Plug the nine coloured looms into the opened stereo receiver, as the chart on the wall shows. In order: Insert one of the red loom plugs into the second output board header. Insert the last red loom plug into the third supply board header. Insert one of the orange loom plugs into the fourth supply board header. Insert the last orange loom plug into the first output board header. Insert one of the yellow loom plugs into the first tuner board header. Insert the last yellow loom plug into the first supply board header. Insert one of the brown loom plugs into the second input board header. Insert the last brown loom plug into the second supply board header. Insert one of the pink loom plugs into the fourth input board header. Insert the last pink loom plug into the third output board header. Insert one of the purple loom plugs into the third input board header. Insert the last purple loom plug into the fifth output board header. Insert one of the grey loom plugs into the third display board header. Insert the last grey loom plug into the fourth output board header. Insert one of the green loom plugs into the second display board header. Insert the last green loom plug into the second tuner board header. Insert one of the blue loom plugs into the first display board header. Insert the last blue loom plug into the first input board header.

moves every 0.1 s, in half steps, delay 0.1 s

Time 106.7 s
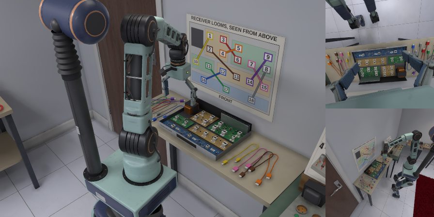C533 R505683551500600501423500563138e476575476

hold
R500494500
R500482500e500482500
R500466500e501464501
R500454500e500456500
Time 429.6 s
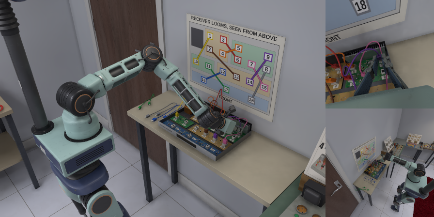C533 R575730555559561553567500426015e476632554

R500512500
R500514500
R500514500
hold
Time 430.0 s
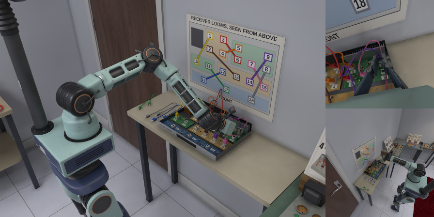C533 R575731555559560553567500426015e477634554

hold
R499516502
R499520502
R499524502
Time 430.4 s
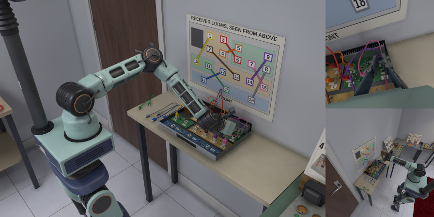C533 R575732555560560553567500426015e477634554

R499526502
R499522502
hold
R499520502
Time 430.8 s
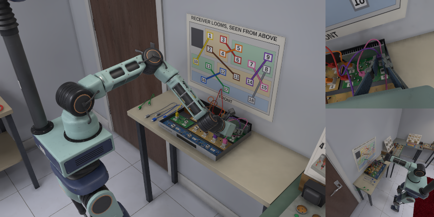C533 R575733555560560554567500426015e477635553

hold
hold
hold
R499522502498500503500
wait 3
R499510502
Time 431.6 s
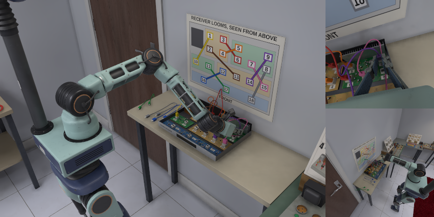C533 R575733555560559554567500425015e477636553

R499502502498500503510
R499500502498500503507
hold
hold
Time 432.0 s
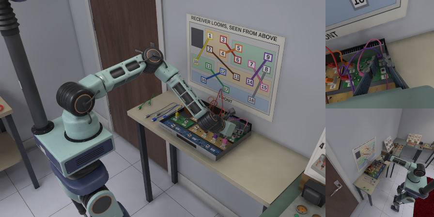C533 R575733555559561553567500425022e477635553

R500496497
R487480488
R472462474
R460442463
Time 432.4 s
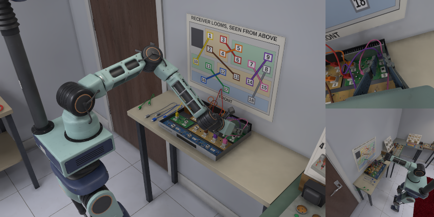C533 R573730553559561553567500425022e476633554

R454428461e479442509
R455418463e476436505
R459410465e476430500
R472402474e474426496
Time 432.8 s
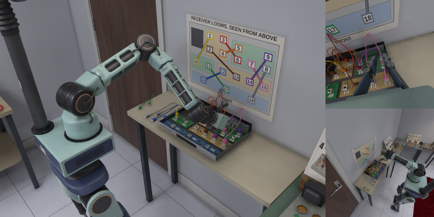C533 R565716546560561553566500425022e472620556

R483400485e470426493
R488412489e473438493
R490434490
R495458494
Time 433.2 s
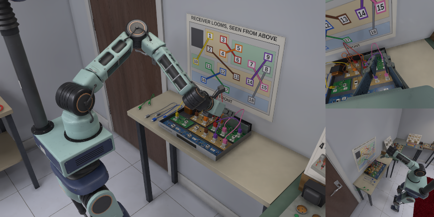C533 R559694541559561553566500425022e466605555

R497478498
R498492499
hold
hold
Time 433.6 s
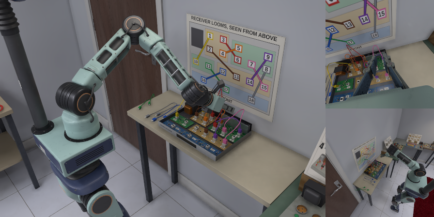C533 R558690541559561553567500425022e463601554

hold
B502504500
B505511500
B508519500
B510525500
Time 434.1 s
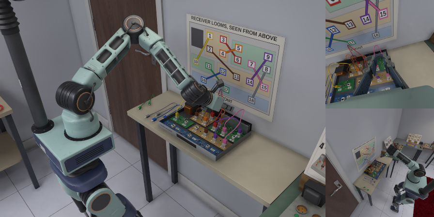C533 R558690544559561553567500425022e463601556

B511530500
B512532500
B513531500
B512528500
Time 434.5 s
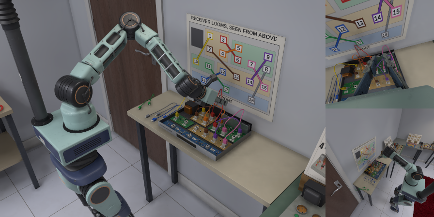C533 R553690557559561553567500425022e458601568

B509523500
B506517500
B504509500
hold
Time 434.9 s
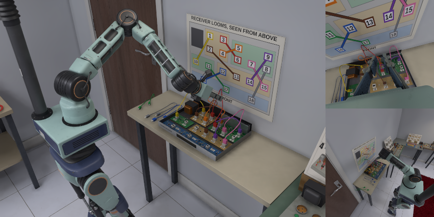C533 R549690566559561553567500425022e455601579

hold
hold
hold
hold
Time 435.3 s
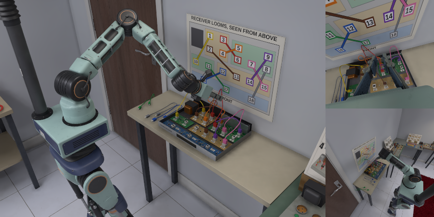C533 R550690566559561553567500425022e455601580

R475494504494500508503
R446488510485500517503
R424482516478500524500
R417480516476500527500e414454526
